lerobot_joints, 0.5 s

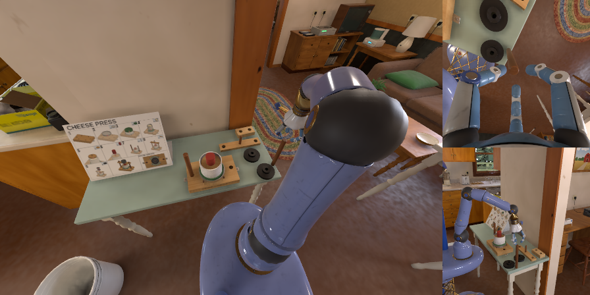R joints 34 8 2 106 0 57 56, 426 -227 241, 14 -8 -99, 3 -100 9, 40, tips 0 -28 147, 24 14 147, -24 14 146. Torso joints 457. Base. Camera 15 139 716, 63 -10 -77, -16 -99 0
{"j1.pos": 33.9, "j2.pos": 7.5, "j3.pos": 2.2, "j4.pos": 106.2, "j5.pos": -0.1, "j6.pos": 57.0, "j7.pos": 56.0, "grip.pos": 28, "thumb_x.pos": 0.0, "thumb_y.pos": -28.0, "thumb_z.pos": 146.8, "index_x.pos": 23.9, "index_y.pos": 13.7, "index_z.pos": 146.7, "middle_x.pos": -24.3, "middle_y.pos": 13.7, "middle_z.pos": 146.1, "t1.pos": 456.7, "forward.pos": 0.0, "left.pos": 0.0, "turn_left.pos": 0.0}

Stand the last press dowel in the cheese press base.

{"j1.pos": 33.2, "j2.pos": 16.2, "j3.pos": 1.9, "j4.pos": 102.7, "j5.pos": -1.0, "j6.pos": 60.5, "j7.pos": 56.7, "grip.pos": 28, "thumb_x.pos": 0.0, "thumb_y.pos": -28.2, "thumb_z.pos": 146.8, "index_x.pos": 23.8, "index_y.pos": 13.6, "index_z.pos": 146.4, "middle_x.pos": -24.5, "middle_y.pos": 13.8, "middle_z.pos": 146.2, "t1.pos": 456.7, "forward.pos": 0.0, "left.pos": 0.0, "turn_left.pos": 0.0}
